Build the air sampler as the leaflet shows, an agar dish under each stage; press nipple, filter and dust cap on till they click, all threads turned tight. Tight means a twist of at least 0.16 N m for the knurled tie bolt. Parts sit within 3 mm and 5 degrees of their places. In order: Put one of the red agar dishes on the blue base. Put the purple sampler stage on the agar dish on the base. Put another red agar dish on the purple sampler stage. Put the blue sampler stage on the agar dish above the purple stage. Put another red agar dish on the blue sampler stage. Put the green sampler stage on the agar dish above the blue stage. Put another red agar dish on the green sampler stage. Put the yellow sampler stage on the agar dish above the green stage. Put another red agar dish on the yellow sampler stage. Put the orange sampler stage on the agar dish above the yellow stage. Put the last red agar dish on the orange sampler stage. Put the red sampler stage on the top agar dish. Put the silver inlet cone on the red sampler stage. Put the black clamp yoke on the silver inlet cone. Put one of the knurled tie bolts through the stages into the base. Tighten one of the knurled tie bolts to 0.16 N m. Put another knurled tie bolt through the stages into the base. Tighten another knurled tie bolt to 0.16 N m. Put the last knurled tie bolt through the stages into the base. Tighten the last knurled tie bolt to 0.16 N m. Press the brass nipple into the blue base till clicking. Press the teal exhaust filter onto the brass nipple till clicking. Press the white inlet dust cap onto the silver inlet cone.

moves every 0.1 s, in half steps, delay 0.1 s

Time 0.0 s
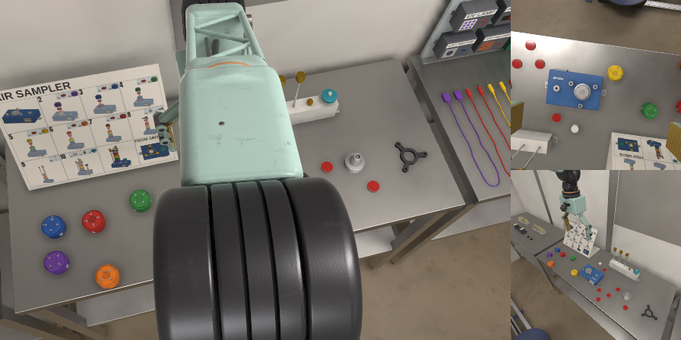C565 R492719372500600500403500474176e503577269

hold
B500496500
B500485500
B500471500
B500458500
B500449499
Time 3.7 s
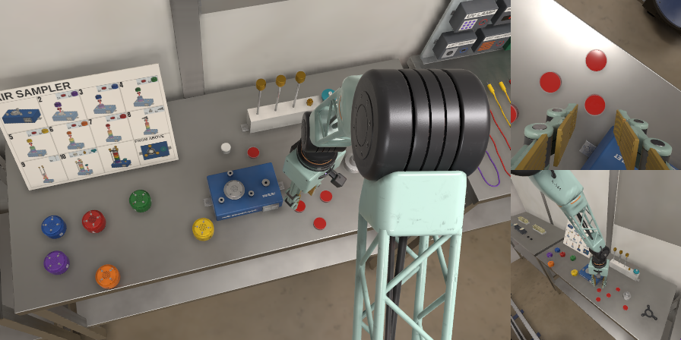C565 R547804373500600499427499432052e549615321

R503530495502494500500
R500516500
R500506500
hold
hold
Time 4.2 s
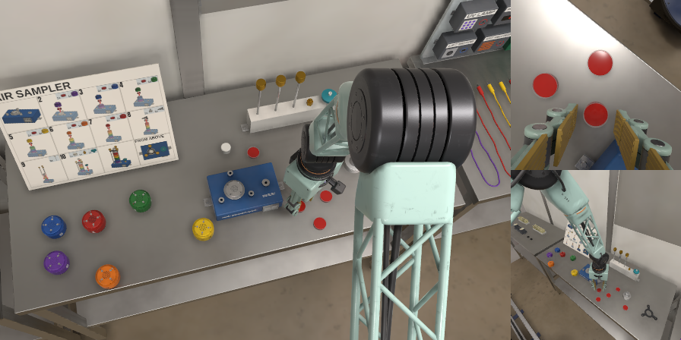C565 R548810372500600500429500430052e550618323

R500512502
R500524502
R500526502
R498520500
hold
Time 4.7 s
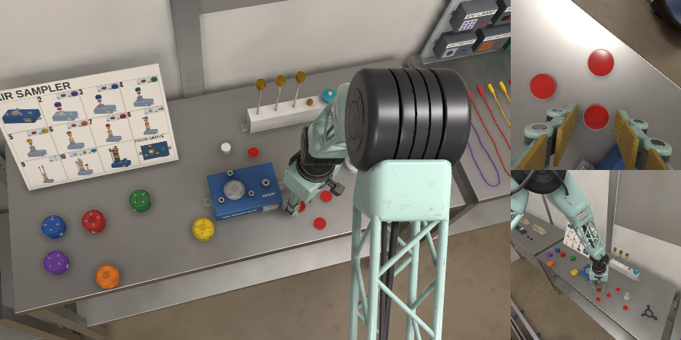C565 R548814372500600500429500430052e549622325

R500504500
hold
hold
R500500500500500500480
hold
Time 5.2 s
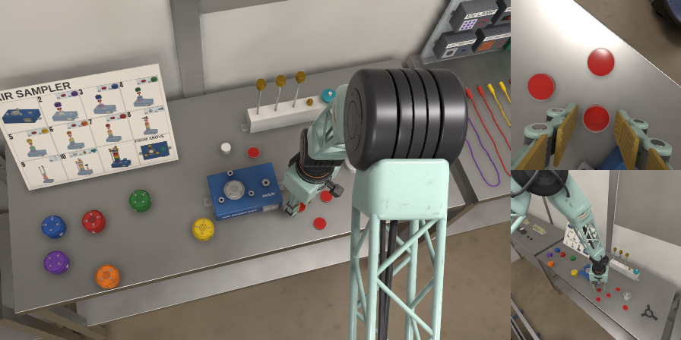C565 R548815372500600500429500430052e549622325

hold
hold
hold
hold
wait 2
R500484500
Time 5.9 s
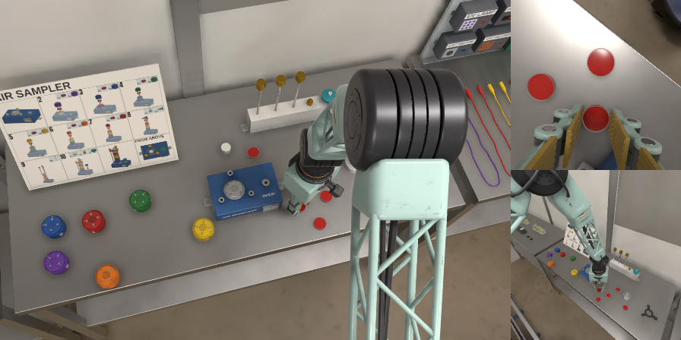C565 R548815372500600500429500430037e549622325

R498462500
R492432499500502500500
R482416503500506500500
R450428507498516500500
R419454514498526500500
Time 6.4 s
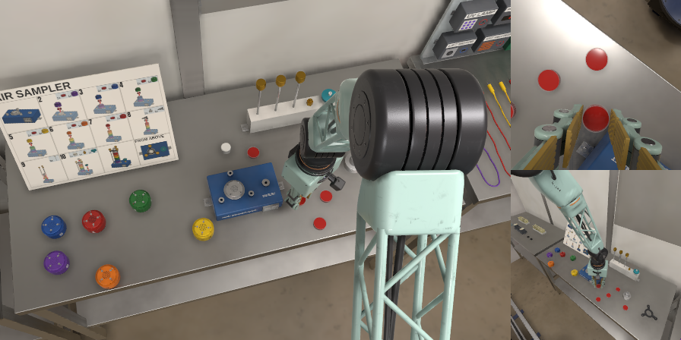C565 R543798373500600501425500434037e546610316

R398478518498532500500
R391486517498534500500
R387488518500536502500
R389490517500536502500
R401492513501532504500
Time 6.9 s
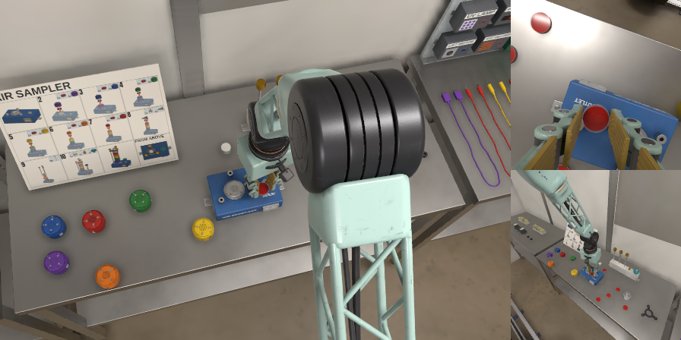C565 R514794377502600500408501461037e527610314

R417496513501526504500
R445506508501516504500
R472512505501508504500
R494512501
hold
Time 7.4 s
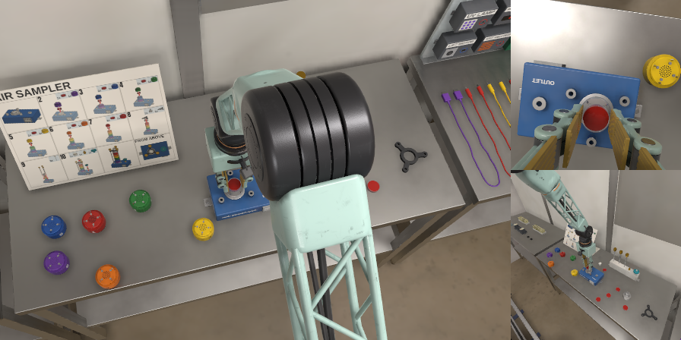C565 R501795379501600500403500474037e519613314

hold
hold
R500510502
R500520502
R500522502
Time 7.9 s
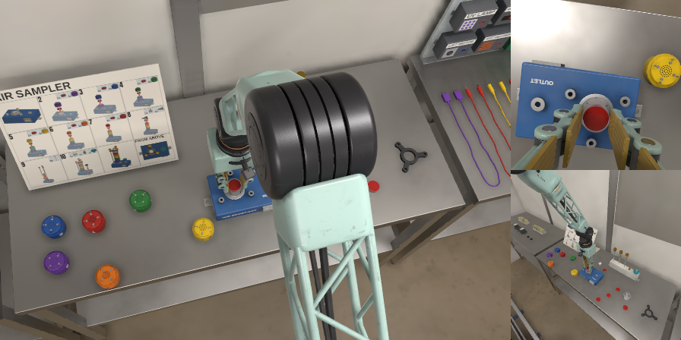C565 R502797379500600500403500474037e519615316

R500516500
R500512500
R500512500
hold
hold
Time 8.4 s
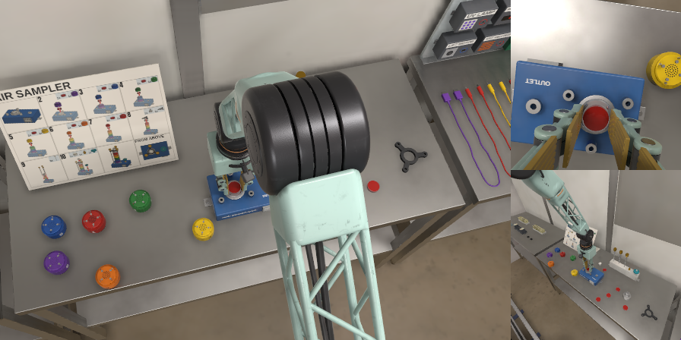C565 R502800379500600500403500474037e519617317

hold
R500502500500500500511
hold
hold
hold
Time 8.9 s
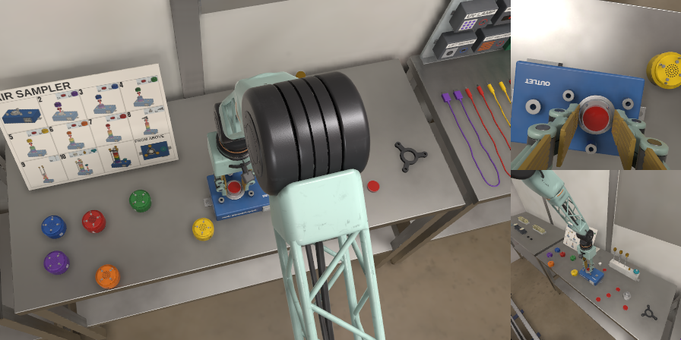C565 R502800379500600500403500474048e519617317

R500498500
hold
hold
hold
R498486498
R491470495500500500524
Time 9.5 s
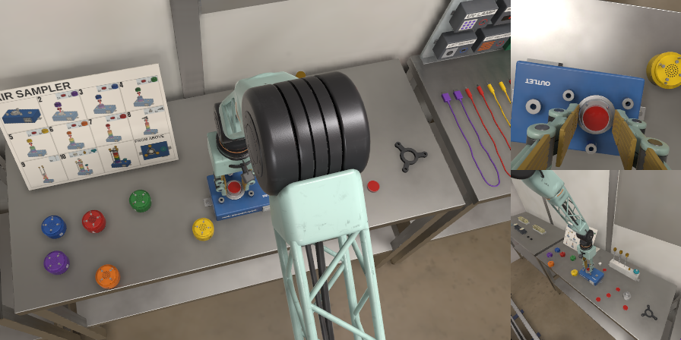C565 R501799379500600500403500474048e519616317

R465464484
R436470473
R412482463
R403492458
R399502457
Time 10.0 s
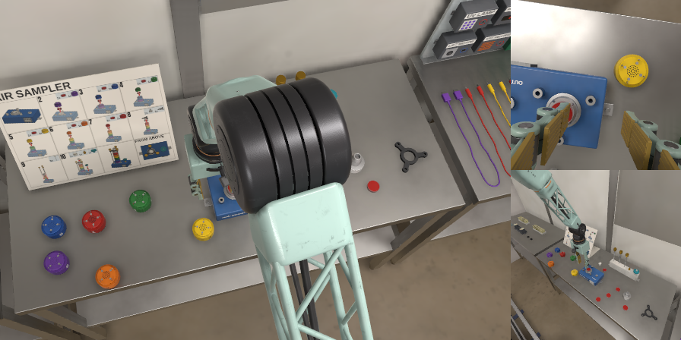C565 R484793371500600500403500474072e508611309

R399506457
R399508457
R399508457
R399508457
R401508457
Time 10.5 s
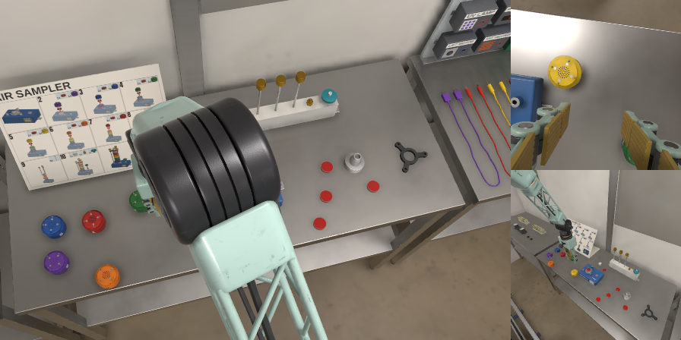C565 R457795360501600500403501474072e490613302

R401510457
R401510455
R399508457
R399506457
R399508457
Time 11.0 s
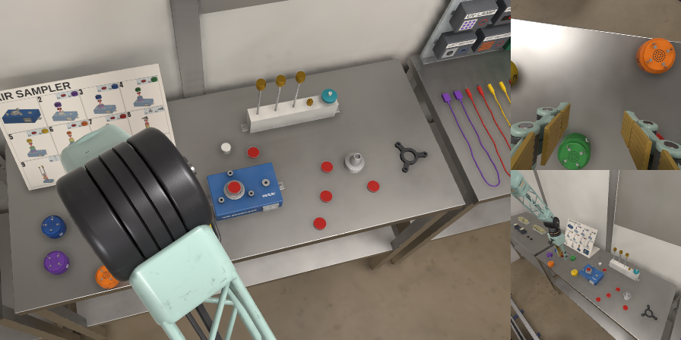C565 R431797348501600500403501474072e473617293

R399510457
R401510457
R401508457
R403508456
R403512458
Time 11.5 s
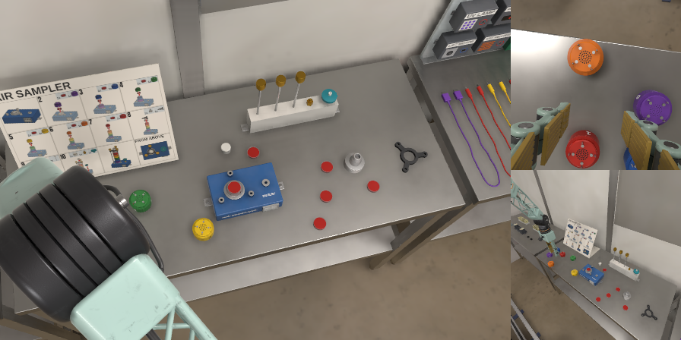C565 R404799336501600500403501474072e456623284

R416512464
R432512471
R454514480
R472514489
R489508494
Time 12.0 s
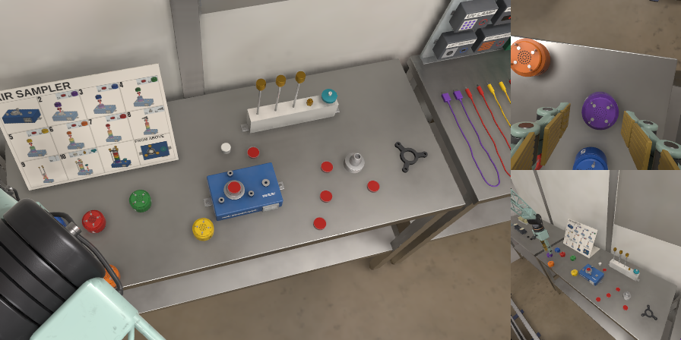C565 R388803329501600500403501474072e447629279

hold
R500500500
hold
hold
hold
R500512500
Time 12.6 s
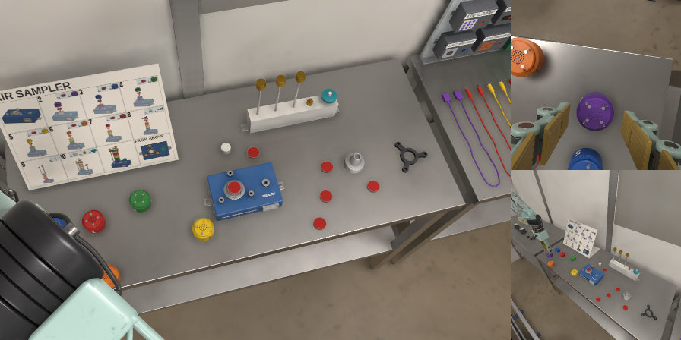C565 R387803329500600500403500474072e447629280

R500526502
R500538502
R500538500
R500530500
R500520500
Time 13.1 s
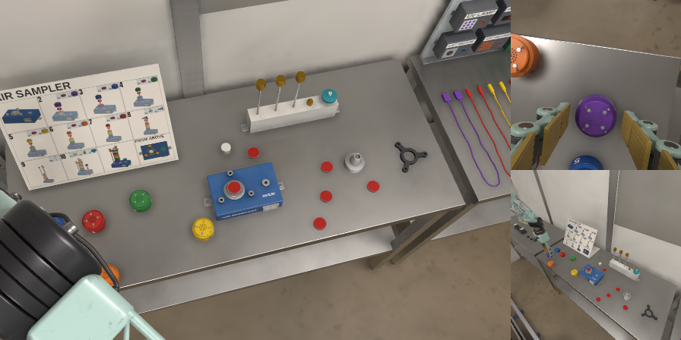C565 R387810329500600500403500474072e444635282

R500510500
hold
hold
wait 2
R500500500500500500478
hold
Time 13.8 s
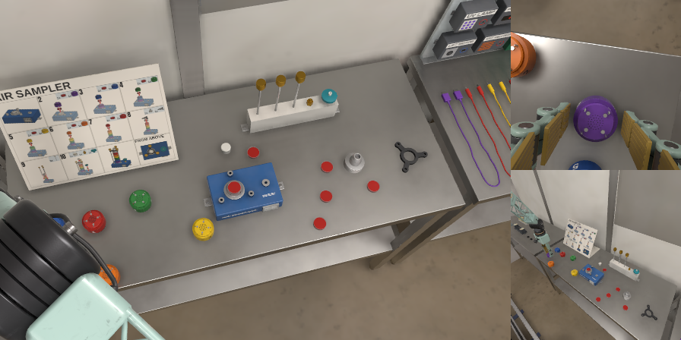C565 R387812329500600500403500474072e444635282

hold
hold
hold
hold
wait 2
R509488505500500500504
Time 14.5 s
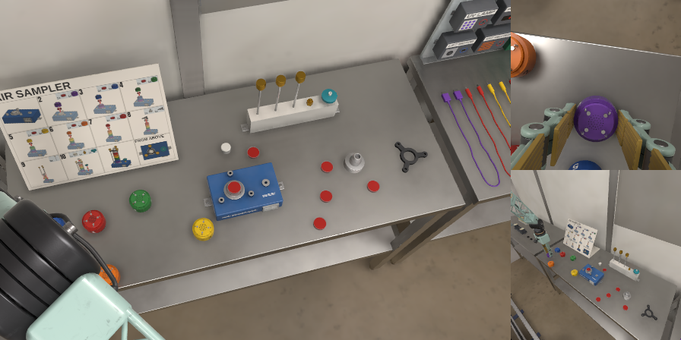C565 R387812329500600500403500474057e444635282

R522476510
R551466522
R577468533
R592470541
R597474542
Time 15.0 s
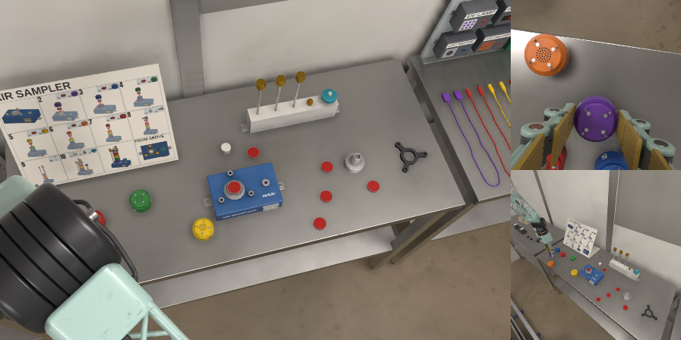C565 R403805335498600500403499474057e455626286

R597478542499502496500
R599480541
R599482543
R599482543
R599482543
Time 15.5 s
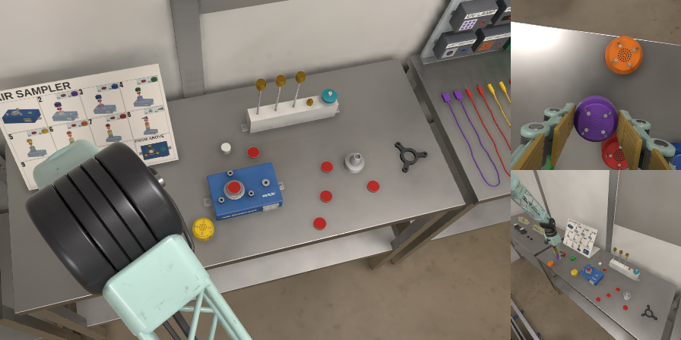C565 R429800347499600500403499475057e472618294

R599480543
R599482543
R599482543
R599480541
R599482541
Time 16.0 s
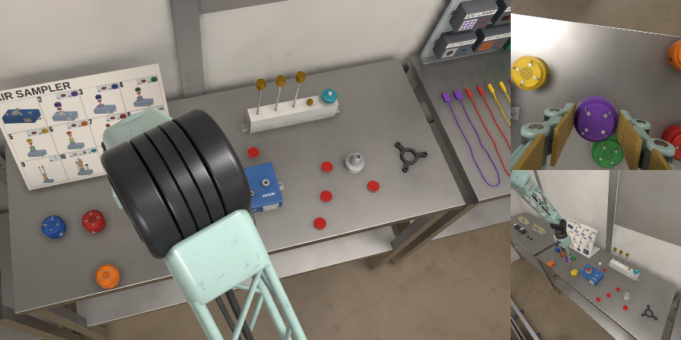C565 R455795358499600500403499475057e490613301

R597482542
R597482544
R599482543
R599484543
R597486542
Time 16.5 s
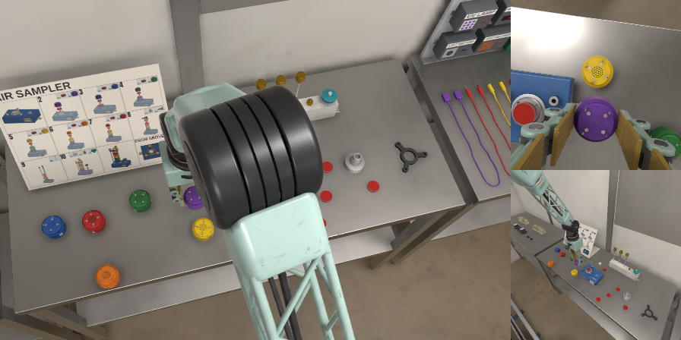C565 R481790370499600499403499475057e508609307

R592490541
R580500537
R564508529
R542516517
R522520508
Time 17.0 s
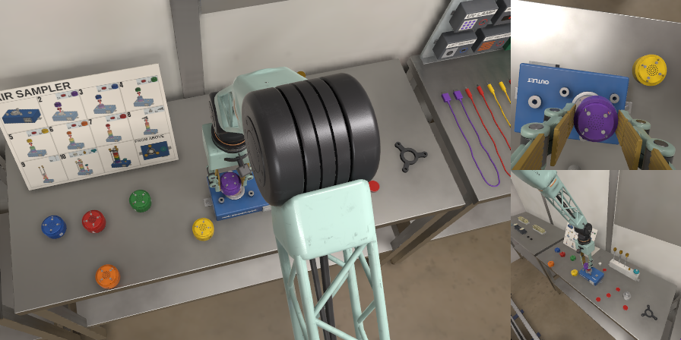C565 R501791378499600499403499475057e520611312

R507514505
hold
hold
R500500498
hold
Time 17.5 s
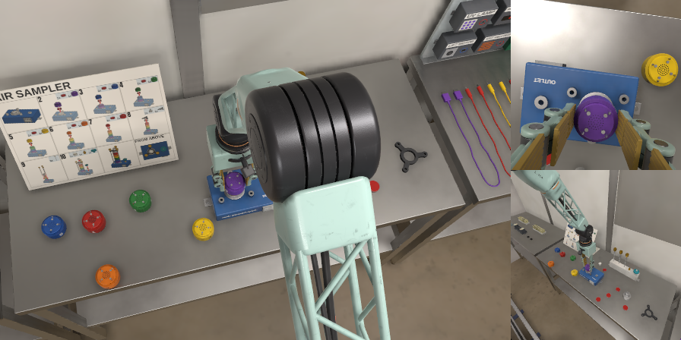C565 R502792379500600500403500475057e520612313

hold
R500512500
R500524500
R500530502
R500524500
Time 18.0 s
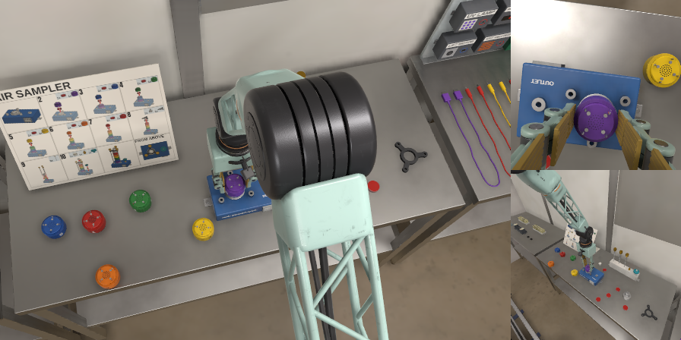C565 R502797379500600499403500475057e519615315

R500518500
R500514500
hold
hold
hold
R500502500500500500512
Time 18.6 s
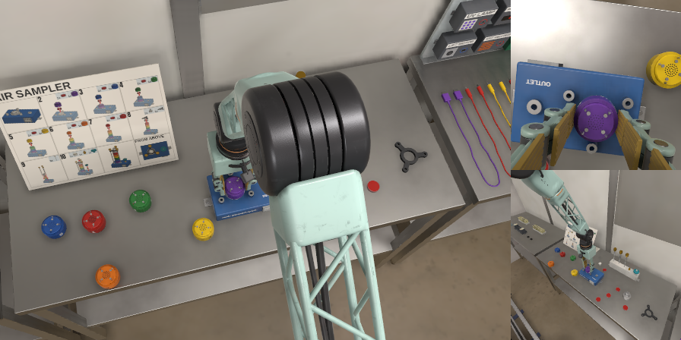C565 R502800379500600500403500475057e519616317

hold
hold
hold
hold
hold
R500486500
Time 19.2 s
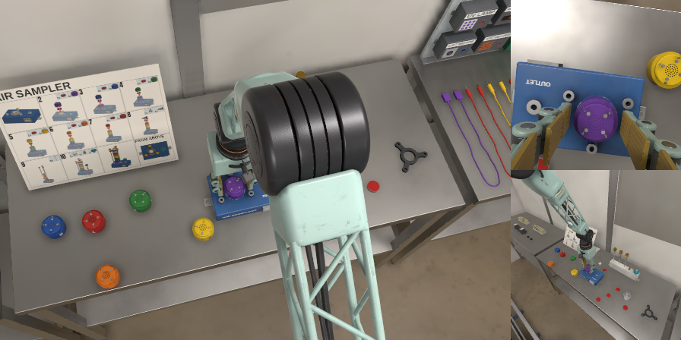C565 R502800379500600500403500475069e519617317

R500468502
R506450513
R513446530500500500483
R523464559
R531488584
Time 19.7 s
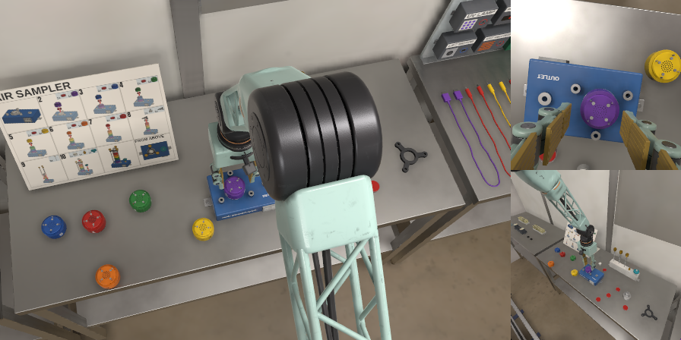C565 R504790383500600501403500475069e522612314

R537514595
R538530591
R533546586
R528560576
R522570555
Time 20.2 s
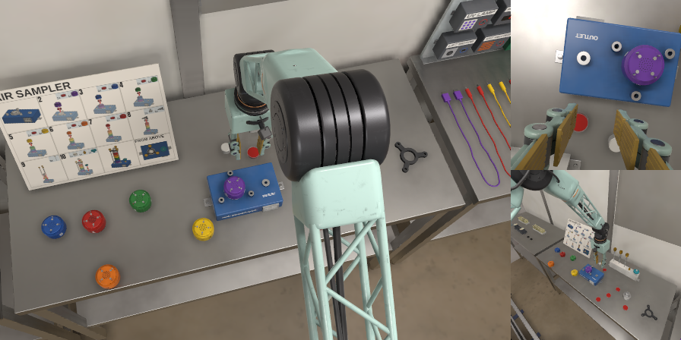C565 R513796407500600498403499475052e529630328

R514570534
R507556519
R503536508
R500516500
hold
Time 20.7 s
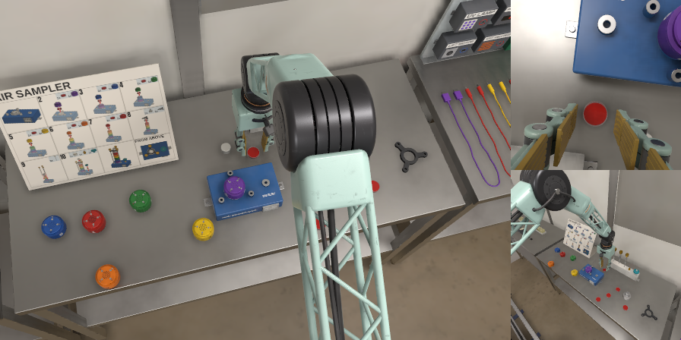C565 R515809413500600499403500475052e529640334

hold
hold
R500512502
R500524502
R502528502
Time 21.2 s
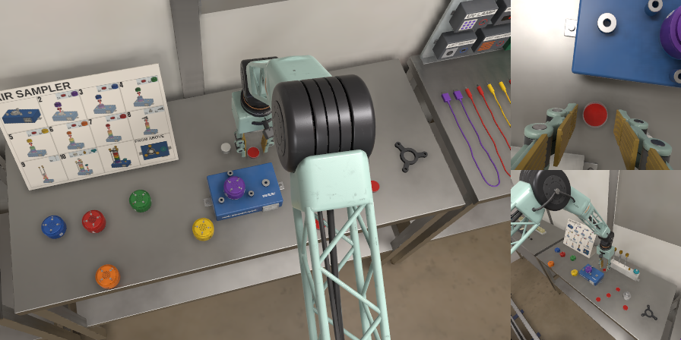C565 R515811413500600500403500475052e529641334

R500520500
R500510500
hold
hold
hold
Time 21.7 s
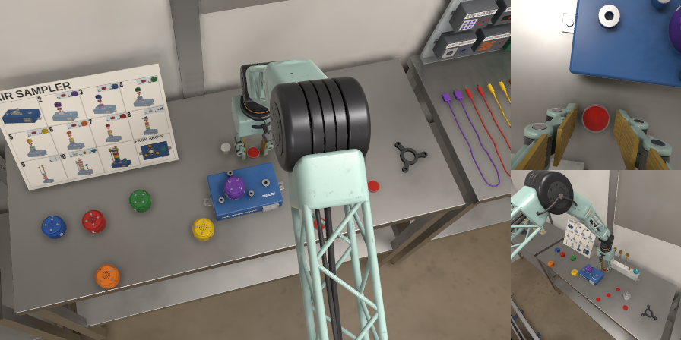C565 R515815414500600500403500475052e529643335

R500500500500498500480
hold
R500500500500500500500
hold
hold
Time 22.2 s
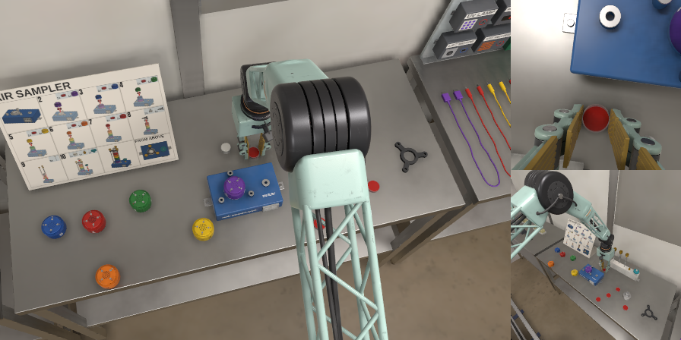C565 R515815414500600500403500475036e529643335

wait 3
R500488500
R500470498
R496444489
R490426477
R483420460
R478424445
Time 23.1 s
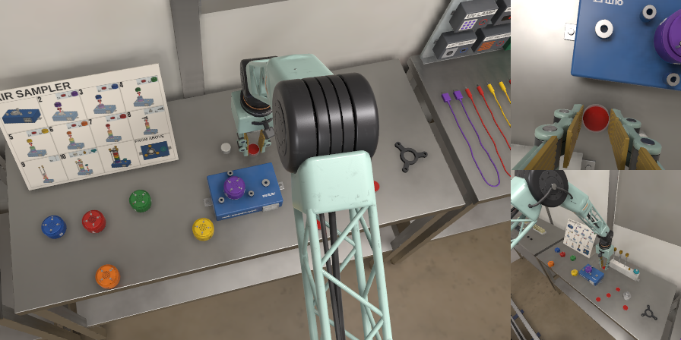C565 R514802410500600502403500475036e528630328

R471438430
R468450420
R467462416
R467470416
R471484426
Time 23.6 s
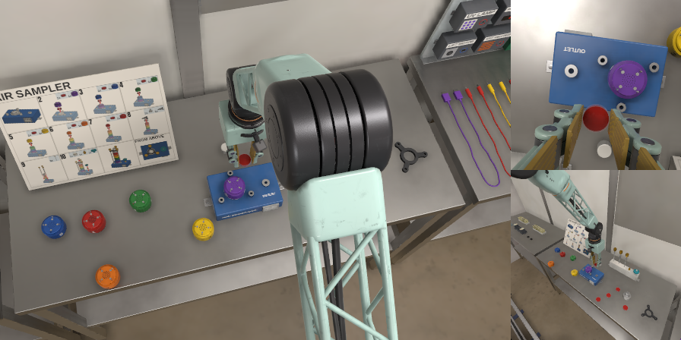C565 R506788390500600502403501475036e523611314

R475498439
R483512462
R493518483
R499514494
hold
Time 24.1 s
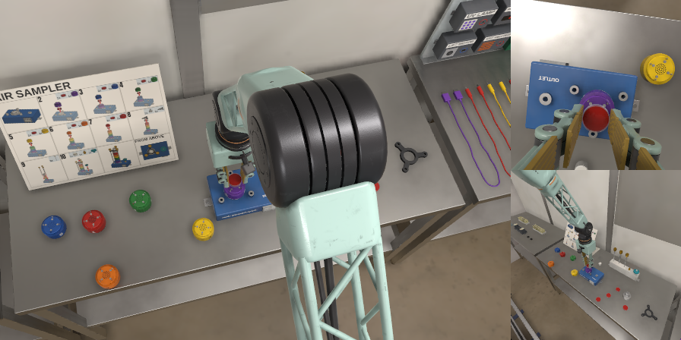C565 R502789379500600500403501475036e520610312

hold
hold
R500502500
hold
hold
R498500500
